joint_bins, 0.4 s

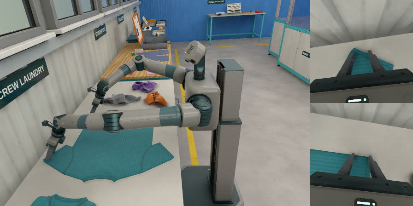R joints 104 30 -120 80 80 -51 57, 835 -232 821, 50 0 -87, 1 -100 0, 50. L joints 96 17 -116 44 97 -51 31, 938 233 819, 50 0 -87, 1 -100 1, 50. Torso joints 558. Base. Camera 219 1199 1632, 8 -89 -46, -100 -5 -6

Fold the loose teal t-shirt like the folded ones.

127 127 128 127 128 128 128 73 126 127 129 126 128 128 127 63 128 128 128 128
